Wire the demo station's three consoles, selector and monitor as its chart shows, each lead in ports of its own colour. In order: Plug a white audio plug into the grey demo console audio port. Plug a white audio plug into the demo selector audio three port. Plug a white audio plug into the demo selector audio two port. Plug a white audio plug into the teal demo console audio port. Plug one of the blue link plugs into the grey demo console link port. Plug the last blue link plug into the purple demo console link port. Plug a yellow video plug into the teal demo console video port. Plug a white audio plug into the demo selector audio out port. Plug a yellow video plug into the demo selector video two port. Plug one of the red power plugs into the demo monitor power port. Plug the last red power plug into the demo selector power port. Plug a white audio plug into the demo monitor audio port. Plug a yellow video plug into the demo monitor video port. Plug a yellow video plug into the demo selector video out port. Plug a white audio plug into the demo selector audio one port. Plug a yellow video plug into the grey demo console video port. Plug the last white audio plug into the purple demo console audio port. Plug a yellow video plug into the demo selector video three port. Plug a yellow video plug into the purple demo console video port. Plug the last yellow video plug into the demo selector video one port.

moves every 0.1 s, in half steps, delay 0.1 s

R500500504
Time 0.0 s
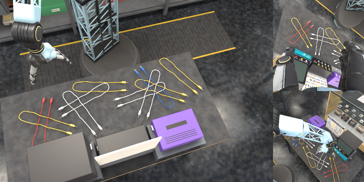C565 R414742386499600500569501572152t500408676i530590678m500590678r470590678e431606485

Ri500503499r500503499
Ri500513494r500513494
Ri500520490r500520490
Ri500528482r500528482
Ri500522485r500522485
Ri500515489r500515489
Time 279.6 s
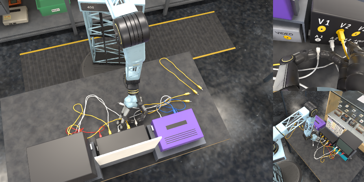C565 R522832349510564423405483474006t500484658i530594676m500513660r470603674e510672395

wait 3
Ri500507497r500508495
Ri500518490
Ri500520488r500508495
Ri500520487r500509494
Ri500515490r500508493
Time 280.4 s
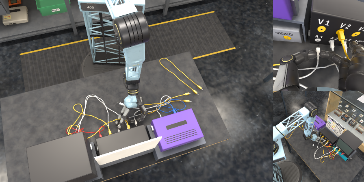C565 R522832349510563423405483474006t500484658i530608669m500513660r470609669e510672394

Ri500510492r500509493
Ri500507494r500512489
Rr500510491
Ri500505495
hold
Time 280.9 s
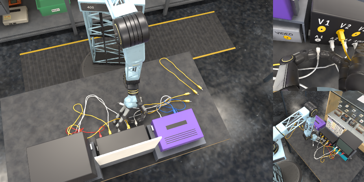C565 R522832349510564423405483474006t500484658i530622659m500513660r470623658e510672394

hold
R502498496497500499500
R506498490
R505498488497500499500
R503500489
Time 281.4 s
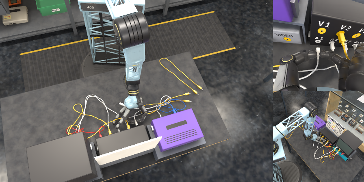C565 R522832347510563423405483474006t500484658i530623659m500513660r470626655e510673394

R504500491
R502502492
R503504494
R501504495
R503502494e504506500
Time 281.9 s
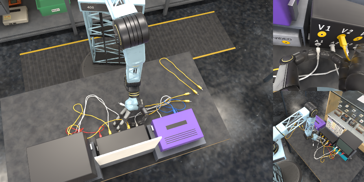C565 R523832344510562422405483474006t500484658i530623659m500513660r470626655e510673394

R502502492
R504500491
R503500489
R504500491
R501500495
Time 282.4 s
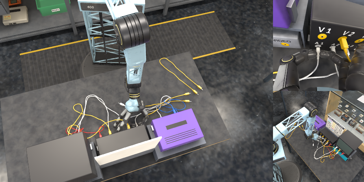C565 R524832343510562422405484474006t500484658i530623659m500513660r470626655e511673394

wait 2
R503502494
R504502491
R505502485
R506504483
R505502481
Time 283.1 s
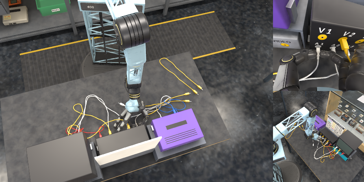C565 R524832342510562422405483474006t500484658i530623659m500513660r470626655e511673394

R504502484
hold
hold
R503502494
R501500497
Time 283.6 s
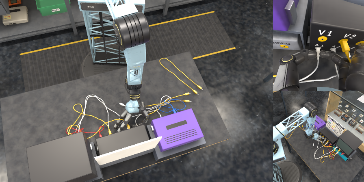C565 R524832341510562422405483474006t500484658i530623659m500513660r470626655e511673394

R500500500
R499500503
hold
R499500503
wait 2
Rt500498500i500497502m500504500r500499502
R499498503501500497500t500494500m500509500
R499498503500500500500t500489500m500514499
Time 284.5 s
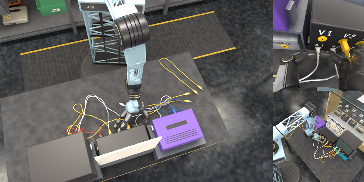C565 R524832341510562422405484474008t500483658i530620661m500514660r470626655e511673394

R499500503t500487500i500502498m500515499
Rt500492500i500506495m500513499
R500498504t500498500i500507494
R497488515i500507494m500505500
R498478532i500506494m500502501
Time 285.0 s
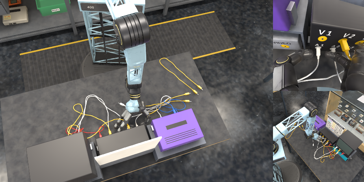C565 R524831342510562422405484475035t500472658i530622659m500530659r470625657e511673394

R506472554i500503497m500499501
R517474576i500501499m500498501e528482516
R531482597i500502498m500495501e543492519
R547490612m500495500e557506522
R556498616m500495500e568516525
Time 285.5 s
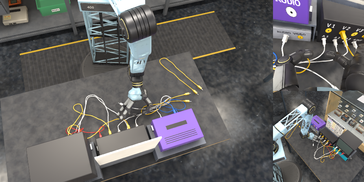C565 R529825361511562422405484474032t500473658i530623658m500528660r470625657e516667398

R566504612
R581504603
R593504592500498500500
R604504578500492500500
R608504566500486500500
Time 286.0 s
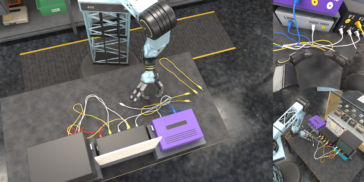C565 R550825387512562423405484473028t500473658i530623658m500524660r470625657e535672406

R614504556500478500500e559504542
R617502550500472500500
R619502544499468498500
R616502544501466497500
R617502545502464499500
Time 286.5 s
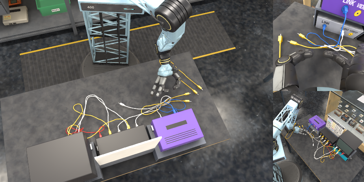C565 R582826401529562427414483452028t500473658i530623658m500524660r470625657e551673418

R616502548502464499500e528496528
R614502552501466497500e528498528
R610502554501468497500e528502528
R598508549502474499500e526508524
R584514541502480499500e523516519
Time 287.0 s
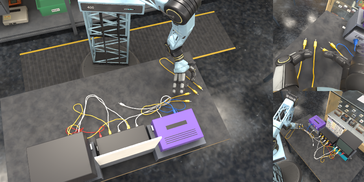C565 R613826414550562439432484428028t500473658i530623658m500524660r470625657e561673427

R562524524502488499500
R541530506502494499500
R519522501
hold
hold
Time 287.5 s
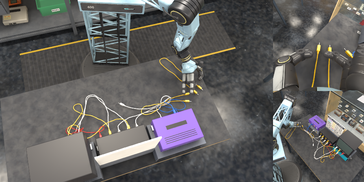C565 R626832417554563444438485423028t500473658i530623658m500524660r470625657e566678431

R498500501
R502504496500498500500i500502498m500498500
R515518482500496500500t500503500m500495500
R526532466499494498500t500504500
R521534472t500504500i500502498m500495500
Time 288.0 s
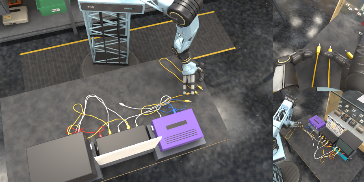C565 R628834415555563445439485422024t500474658i530623659m500522660r470625657e566680431

R507526492500498500500t500504500m500495500
R499516503t500504500m500495500
R498512504m500495500
R499510503t500504499m500495500
Rt500504499m500495500
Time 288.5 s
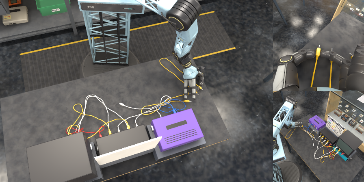C565 R630839412556562445440485421012t500479658i530622660m500515660r470626655e566685429

Rt500504500m500499500
Rt500507496i500501499m500488493r500496503
Rt500514491i500498502m500476483r500493506
Rt500520486i500494505m500468474r500493506
R497506502t500519487i500492506m500468475r500493506
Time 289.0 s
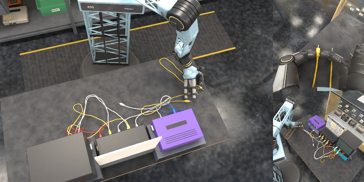C565 R630839412556562445440484421007t500482657i530620661m500512659r470624657e566685430

Rt500520488i500491507m500467476r500492506
R499498503i500493505
R499490503t500520487i500493505r500492506
R499476503i500496502m500468475r500492506
R499466503i500497502r500492505
